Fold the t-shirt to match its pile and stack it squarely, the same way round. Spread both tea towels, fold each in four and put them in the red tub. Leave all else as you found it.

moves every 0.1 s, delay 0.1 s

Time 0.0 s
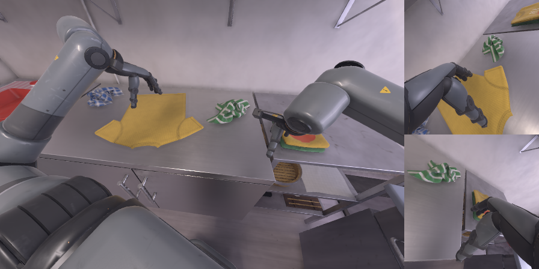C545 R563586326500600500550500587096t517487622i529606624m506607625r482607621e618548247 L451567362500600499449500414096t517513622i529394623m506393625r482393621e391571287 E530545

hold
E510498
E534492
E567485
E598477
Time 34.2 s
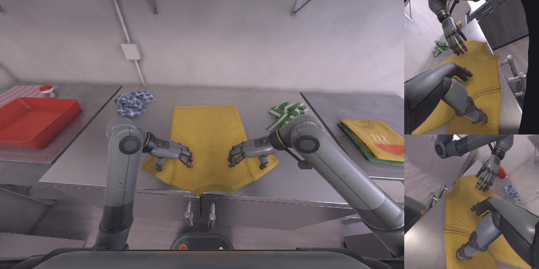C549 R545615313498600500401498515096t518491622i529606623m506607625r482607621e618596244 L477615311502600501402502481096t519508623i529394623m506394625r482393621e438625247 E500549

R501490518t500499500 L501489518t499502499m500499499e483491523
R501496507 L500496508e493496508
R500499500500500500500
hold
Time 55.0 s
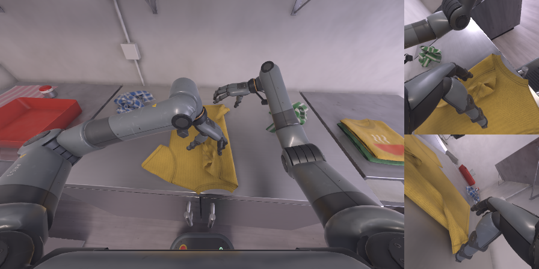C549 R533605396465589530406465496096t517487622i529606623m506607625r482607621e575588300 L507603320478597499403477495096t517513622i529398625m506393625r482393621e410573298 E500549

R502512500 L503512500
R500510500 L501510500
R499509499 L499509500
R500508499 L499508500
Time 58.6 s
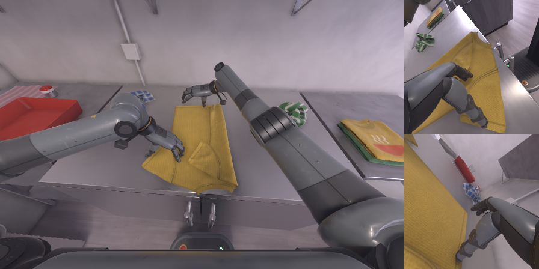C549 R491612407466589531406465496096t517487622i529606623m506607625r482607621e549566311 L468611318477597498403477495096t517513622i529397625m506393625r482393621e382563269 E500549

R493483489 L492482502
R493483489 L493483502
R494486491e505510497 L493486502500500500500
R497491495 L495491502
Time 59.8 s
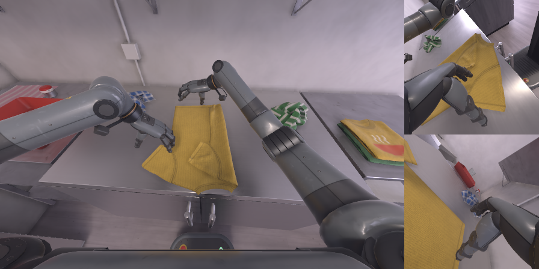C549 R489602397467590529406467496096t517489622i529603625m506606625r482605622e560579307 L459601323479598501402479495096t517511623i529397624m506395625r482395621e380556265 E500549

R509498475496499496500m500497500 L482500517504500497500t500498501m500503500r500502500
R508498473496499495500t500504501i500499500m500499500r500500499 L482500519504500497500t500497501i500503501m500502500r500502500
R507497471495499495500t500502501r500497499 L482500521505500496500t500495501m500501500r500503500
R506497471495499495500t500509502i500493501m500496500r500495500 L483500521505500496500t500490502i500504501m500501500r500505500
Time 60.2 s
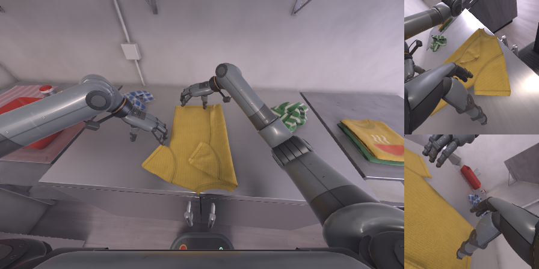C549 R492601387473593524404473496095t517491623i529602625m506603625r482603621e568585304 L453601330484598506401484494094t517509623i529398625m506397625r482397621e379555261 E500549

R505498470494499494500t500503500i500496500r500497500 L484500523505500496500t499498500i500503500m500504500
R504498469494499494500i500496500m500496500r500495500 L486500524505501496500t499496501m500502500r500504500
R503498468494499494500i500499499m500495500 L487500526506501496500t500486501i500507501m500505500r500503500
R502499467494498494500t500502500i500497500r500495500 L489500527506500496500t500499499i500501499r500504500
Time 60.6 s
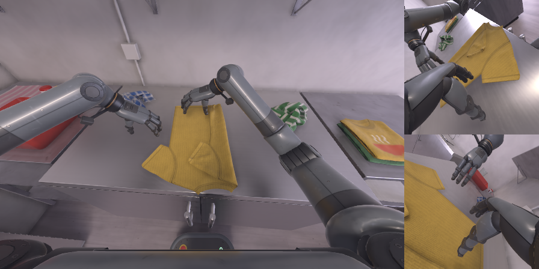C549 R495600371482597515402482497085t517496624i528596625m506599625r483597621e575588300 L446601342492599515400492494084t517502625i528403625m506400625r483403621e379557261 E500549

R500499467494498494500t500505500i500497500m500495500r500496500 L491500527506500495500i500502499m500505500r500504500
R499499468493499493500t500501500i500496500m500498500r501494500 L493500528506501495500t500505498m500505500r500505500
R498499468493499493500t500512502i499490501m500494500 L495500529507501495500t500499499i500503500m500505500r500505500e505509510
R497499469493498493500t500501499i500498500m500496500r500496500 L497501530507500495500t500496500i500505500m500505500r500505500
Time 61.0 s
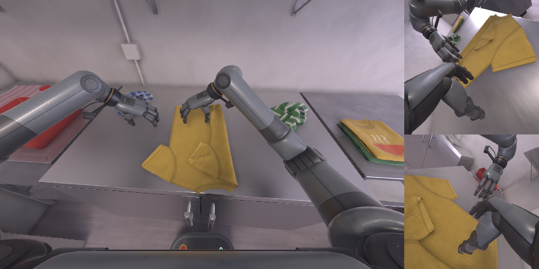C549 R496600357491599506400492497077t517499624i528592625m506594625r483591621e578590298 L442601355499597523400501495077t517500624i528406625m506406625r483408621e381562265 E500549

R495500468495499495500t500506499i500497500m500495500r500497500 L501501531505500496500t500495500m500505500r500504500
R491500468497499497500t500497500m500499500r500496500 L506501533503500498500t500495500i500504500m500505500r500505500
R485502468t500511500i499491499m500494499 L513502535t500495500i500505500m500505500
R479502468499500499500t500501499i500498500m500496500r500496500 L519502537501500500500t500495500m500505500r500505500
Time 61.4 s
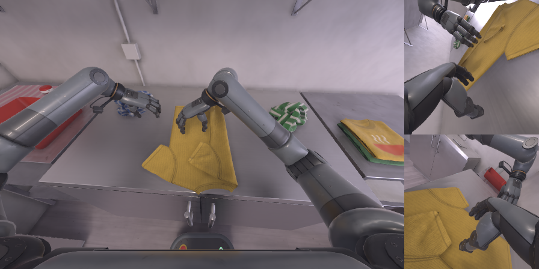C549 R493600342498600500400498495068t517504625i527587625m506589625r484587621e580592297 L444601369505596529400506495066t517494624i527411625m506412625r484414621e385567273 E500549

R472504468t500504499i500497500m500495500 L524504538t500495500i500505500m500505500
R467505470t500497499i500496500r500496500 L528505537t500496500i500505500m500505500r500505500
R465505473t500510500i499489499m500494500 L529506535t500496500i500505500m500504500
R466505476t500502500i500498500m500496500r500496500 L528506532t500493500i500504500r500504500
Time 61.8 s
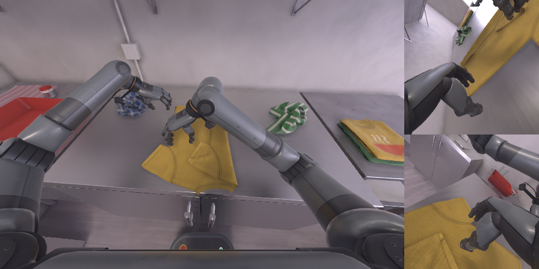C549 R480602329499600500400499495058t517508624i527581625m506583625r484583621e575595296 L455603385505596529400506496054t517489624i527418625m506418625r484419621e398570289 E500549

R468506480t500503500i500501500m500497500 L526506527t501482498i499509499m500505499r500503500
R471507484t500503499i500499500m500498500r500497500 L523506523t500498500i500504500m500504500r500503500
R476507489t500509499i500494499m500497499 L518506517t500498500i500503500
R480507492t500502500i500499500m500499500 L513506513t499506501i500499501
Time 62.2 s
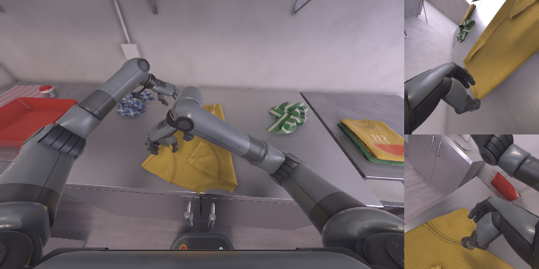C549 R467604321499600499400499495048t517514624i526577625m506579625r485579621e567596297 L466606397505596529400506496039t517479623i526424624m506423624r485422621e412570300 E500549

R484508495i500502500 L510507510i500499500
R486508496 L508507508t500502500
R488509497i500502500 L507507506
R489509498 L506508505
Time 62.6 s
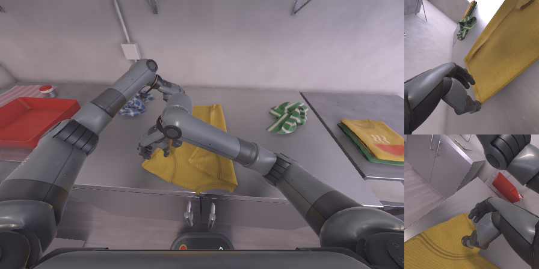C549 R460608319499600499400499495046t517515624i526578624m506579625r485579621e562596297 L470609401505595530400506495043t517483624i526423625m506423625r485423621e419570304 E500549

R491509498 L505508504
R492509499 L504507503
R493509499 L503507502
R494508500 L502506501
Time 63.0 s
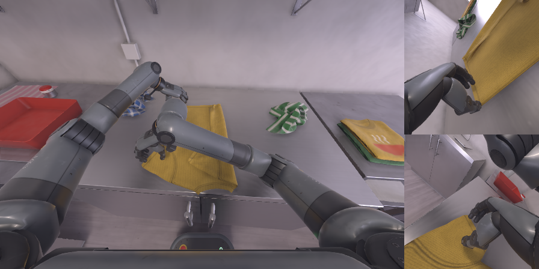C549 R456612318499600499400499495047t517515624i526578624m506579625r485579621e559597297 L472612403505595530400506495043t517483623i526423625m506423625r485423621e422570305 E500549

R497505500 L501504500
hold
hold
hold
R501501500 L503501500
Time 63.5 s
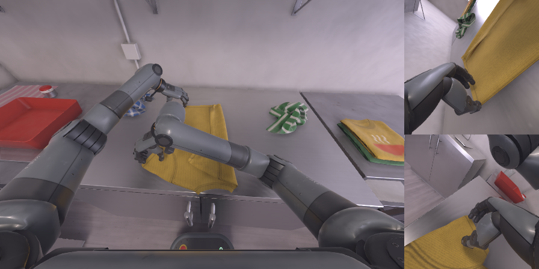C549 R455614318499600499400499495047t517515624i526578624m506579625r485579621e559598296 L472614403505595530400506495043t517483623i526423625m506423625r485423621e423571305 E500549

R502503500 L507503501
R503505501 L509505502
R503506501 L508506502
R501507500 L505506501
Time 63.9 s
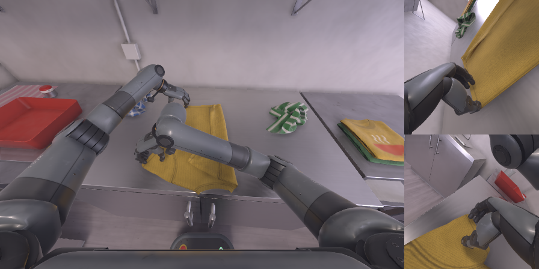C549 R455615318499600499400499495047t517515624i526578624m506579625r485579621e559598296 L475615403505595530400506495043t517483623i526423625m506423625r485423621e425571306 E500549

R500506499 L501505500
R500505499 L500505500e499499499
R500504500 L500504500
hold
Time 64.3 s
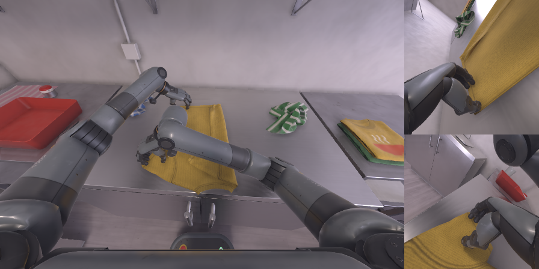C549 R456618318498600499400498495047t517515624i526578624m506579625r485579621e560599295 L476617404505595530400506495043t517483623i526423625m506423625r485423621e426571306 E500549

hold
hold
hold
R501502500t500505500i500495500m500495500r500495500 L501503500t500495500i500505500m500505500r500505500
R502502500 L502502500
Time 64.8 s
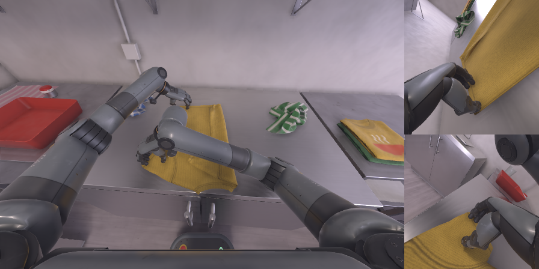C549 R456618319499600500400499495047t517515624i526578624m506579625r485579621e560599295 L476617404505595530400506495043t517483623i526424624m506423625r485423621e426571306 E500549

R503502501t500505500m500495500r500495500 L503502500m500505500r500505500
R503502501t501505500i500495500m500495500r500495500 L503502500t500496500i500504500m500505500r500505500
Rt500505500m500495500r500495500 L503502500t500496500i500504500m500505500r500505500
R502502501t500505500i500496500m500495500r500495500 L503502501i500504500m500505500r500505500
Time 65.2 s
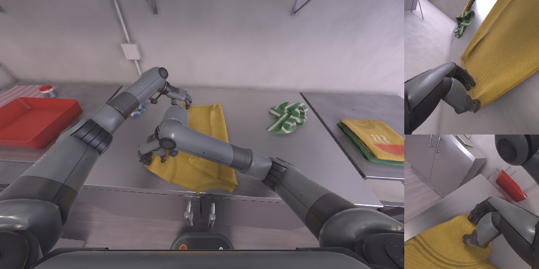C549 R456618318499600500400499495036t517520624i526572625m506572624r485572621e561599295 L477617404505595530400506495031t517478623i526430624m506430625r485430621e426571306 E500549

R503503501t500505500i500496500m500495500r500495500 L503502501t500496500i500504500m500505500r500505500
R504503500t500505500i500496500m500495500r500495500 L503502500t500496500i500504500m500505500r500505500
R503503500t500505500i500496500m500495500r500495500 L503502500t500496500i500503500m500505500r500505500
R503503501t500505500i500496500m500495500r500495500 L503503500t500496500i500503500m500505500r500505500
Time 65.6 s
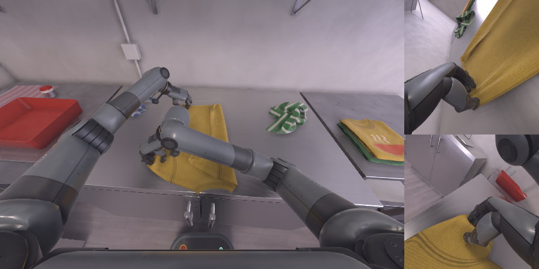C549 R458618318498600500400498495025t516525624i525567625m506565624r486566621e562599295 L479617404505595530400506495021t517474624i525435624m506437625r486436621e427571307 E500549

R503503501t501505500i500496500m500495500r500495500 L503502500t500496500i500503501m500505500r500505500
Rt500506500i500496500m500495500r500495500 L503502501t500495500i500502501m500505500r500505500
R502503500t500506500i500495500m500495500r500495500 L503502501t500495500i500503501m500505500r500505500
R503503500t500506500i500495500m500495500r500495500 L502503501t500495500i500504500m500505500r500505500
